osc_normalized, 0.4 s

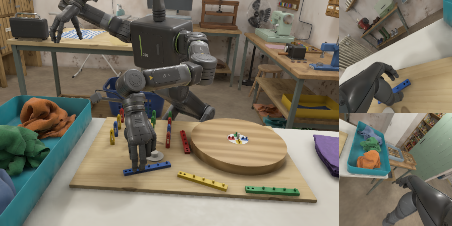R 437 -186 273, 0 0 -100, 100 0 0, 96, tips 15 -12 123, 21 106 124, 4 106 125, -13 107 122, -28 104 102. L 679 451 50, 1 0 -100, -51 -86 0, 40, tips 15 -19 125, 24 -74 125, 6 -74 125, -10 -40 66, -21 -39 59. Base. Camera 1149 920 510, -72 -55 -42, -62 79 4

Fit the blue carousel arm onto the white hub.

[0.000, 0.000, 0.000, 0.000, 0.000, 0.000, -1.00, 0.000, 0.000, 0.000, 0.000, 0.000, 0.000, 0.000, 0.000, 0.000, 0.000, 0.000, 0.000, 0.000, 0.000, 0.000, 0.001, 0.001, -0.125, -0.006, 0.020, 0.003, 0.52, 0.000, -0.042, 0.000, 0.000, 0.041, 0.000, 0.000, 0.042, 0.000, 0.000, 0.000, 0.000, 0.000, 0.000, 0.000, 0.000, 0.000, 0.000]
